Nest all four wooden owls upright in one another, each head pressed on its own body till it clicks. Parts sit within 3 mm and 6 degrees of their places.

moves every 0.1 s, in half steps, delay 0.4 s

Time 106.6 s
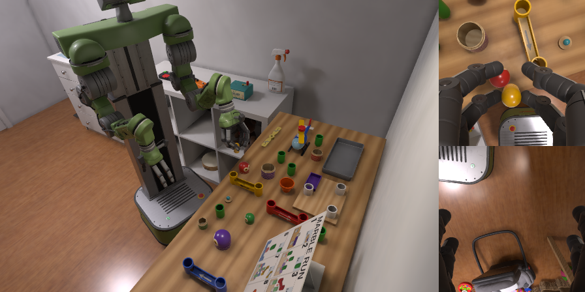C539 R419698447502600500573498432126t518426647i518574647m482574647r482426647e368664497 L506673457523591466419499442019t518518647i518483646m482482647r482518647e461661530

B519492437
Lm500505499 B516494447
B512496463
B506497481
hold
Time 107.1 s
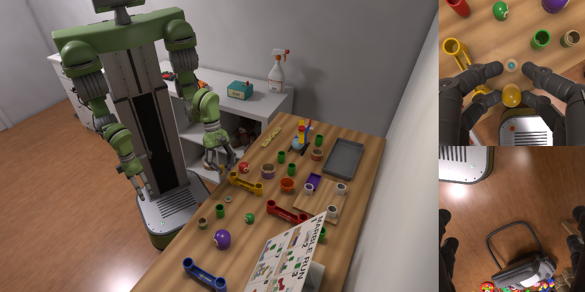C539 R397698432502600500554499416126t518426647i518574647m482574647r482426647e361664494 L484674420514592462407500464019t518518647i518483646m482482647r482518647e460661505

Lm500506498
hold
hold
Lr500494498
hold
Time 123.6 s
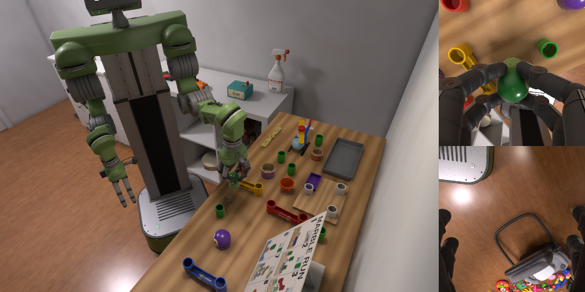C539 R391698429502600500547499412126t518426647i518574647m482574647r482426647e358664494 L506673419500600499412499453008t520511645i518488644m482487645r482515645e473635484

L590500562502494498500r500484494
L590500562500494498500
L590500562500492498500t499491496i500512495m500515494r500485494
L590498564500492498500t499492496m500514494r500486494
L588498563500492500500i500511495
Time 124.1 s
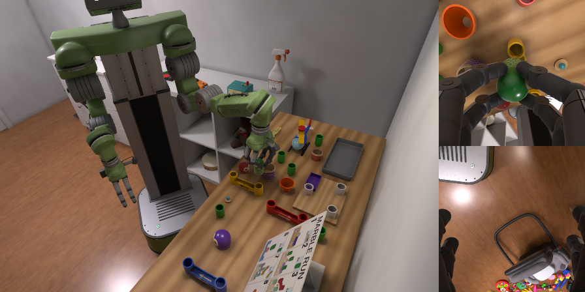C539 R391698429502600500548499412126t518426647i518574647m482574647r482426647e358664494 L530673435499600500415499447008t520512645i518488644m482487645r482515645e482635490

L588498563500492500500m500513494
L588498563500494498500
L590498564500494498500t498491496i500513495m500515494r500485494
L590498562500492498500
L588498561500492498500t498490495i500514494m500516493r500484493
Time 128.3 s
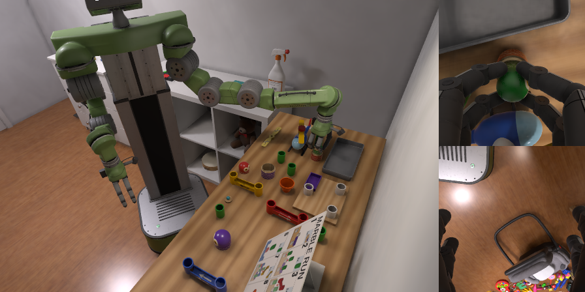C539 R391698429502600500548499412126t518426647i518574647m482574647r482426647e358664494 L595700478500600501425500433008t520511645i518487644m482486645r482515645e522641502

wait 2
Lt499495497i500509496m500511495r500489496
L498496500t499505500i500498500m500499499r500500499
Lt499511502i500490502m500491501r500508502
Lt499511502i500489503m500490502r500508502
L498498502t499509501i500489502m500490502r500508502
Lt500503501i500495501m500496501r500503501
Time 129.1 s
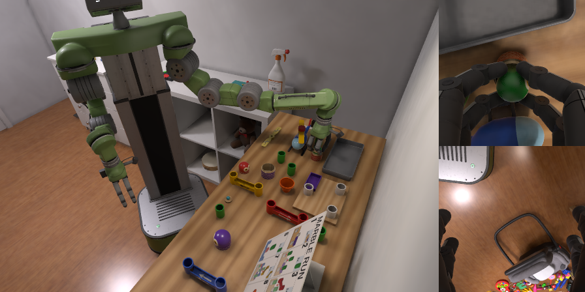C539 R391698429502600500548499412126t518426647i518574647m482574647r482426647e358664494 L595701478500600500425500433009t520512645i518487644m482486645r482515645e522642502

Li500499500r500501500
Lt500499500m500501500
hold
Li500501500
hold
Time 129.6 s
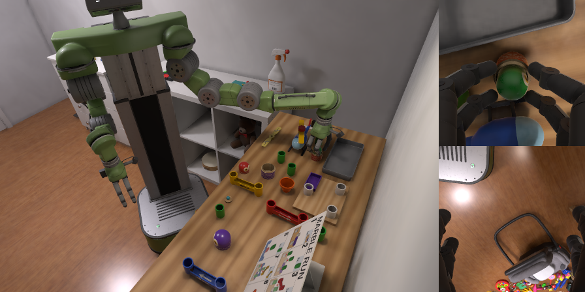C539 R391698429502600500548499412126t518426647i518574647m482574647r482426647e358664494 L595701478500600500425500433033t519524647i518475647m482476647r482524647e522642502

hold
L498480502
L498458502
L496430501
L490414499498500500500
L466418485495498495500
L438440471493496493500t500502500i500497500m500497500r500503500
L413470459489494490500t500508500i500492500m500492500r500508500
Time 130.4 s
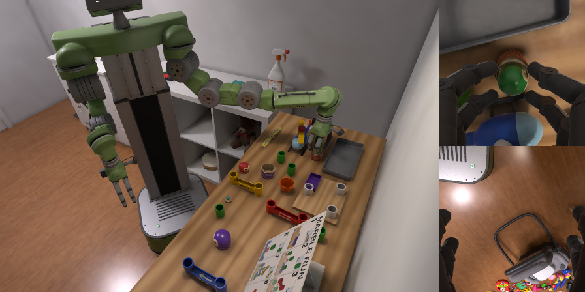C539 R391698429502600500548499412126t518426647i518574647m482574647r482426647e358664494 L595696478500600500425500433031t519524647i518476647m482477647r482524647e522638502

L402488453488492488500t500509500i500491500m500491500r500509500
L398500453488492488500t500506500r500506500
L398502453488492488500
L398504453486492488500
L398504453486492488500
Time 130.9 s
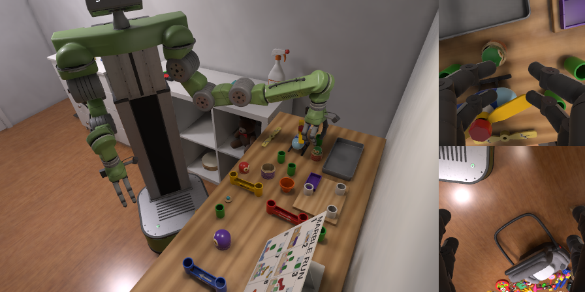C539 R391698429502600500548499412126t518426647i518574647m482574647r482426647e358664494 L580681470509599493428501430044t519530647i518470647m482471647r482530647e506640502

L398502451488492488500
L400502451488492488500
L404504453487492490500
L411504459487494490500
L430502467491496493500
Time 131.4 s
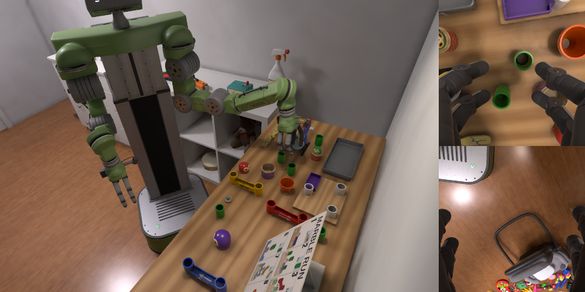C539 R391698429502600500548499412126t518426647i518574647m482574647r482426647e358664494 L554681457522596482434502425049t519532647i518467647m482467647r482532647e481651506

L453502479493498495500
L477500491496498497500
L492500497
hold
hold
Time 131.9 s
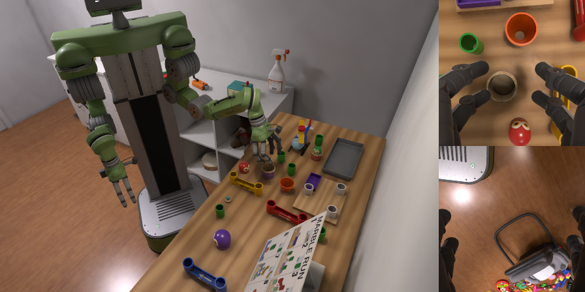C539 R391698429502600500548499412126t518426647i518574647m482574647r482426647e358664494 L535681447532592475438500422049t519532647i518467647m482467647r482532647e466658511

hold
hold
B496498500
L498500502 B487491501
B473482501
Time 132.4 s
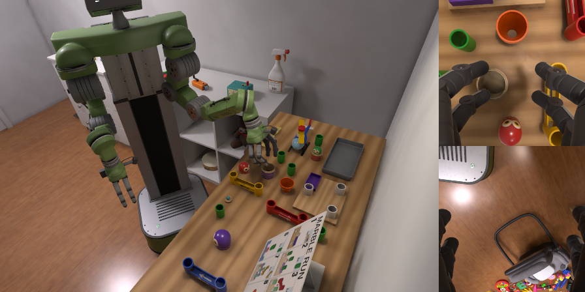C539 R391698429502600500548499412126t518426647i518574647m482574647r482426647e358664494 L534681447532591475438500422049t519532647i518467647m482467647r482532647e466659511

L491492507 B462474502
B456471502
B458471502
B467477501
B481486501
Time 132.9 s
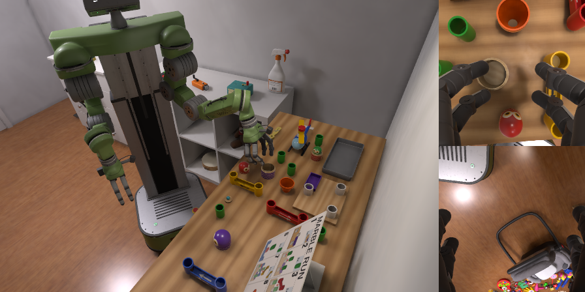C539 R380698437502600500548499412126t518426647i518574647m482574647r482426647e349664501 L524682455532592475438500421049t519532647i518467647m482467647r482532647e456659518

hold
hold
hold
hold
hold
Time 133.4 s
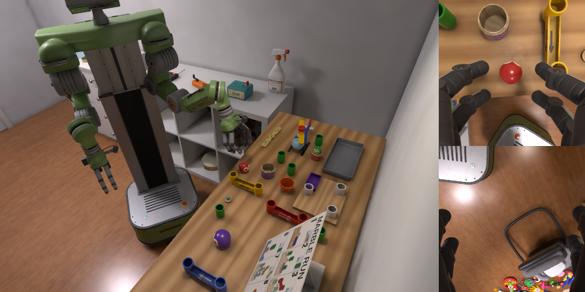C539 R367698447503600499548498412126t518426647i518574647m482574647r482426647e335664510 L510681465533591475439500421049t519532647i518467647m482467647r482532647e442659528

hold
hold
hold
hold
hold
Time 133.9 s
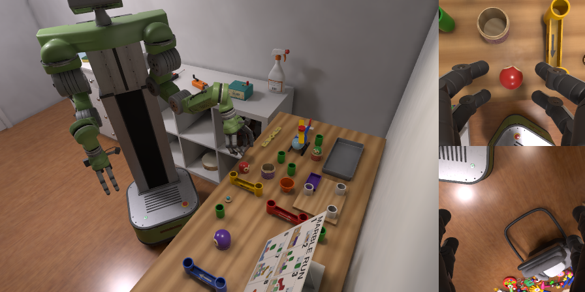C539 R368698446502600499548498412126t518426647i518574647m482574647r482426647e336664510 L512681464532591475439500421049t519532647i518467647m482467647r482532647e443659528

L498514502
L498532502
L500550502
L502560502
L500562502
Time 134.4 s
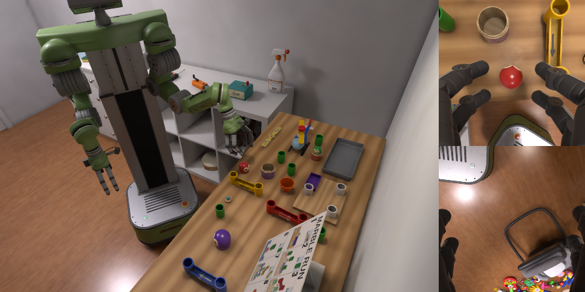C539 R368698445502600500548499412126t518426647i518574647m482574647r482426647e335664510 L512683464532591475439500421049t519532647i518467647m482467647r482532647e443659528

L500556502
L500548500
L500544502
L498538502
L498532502
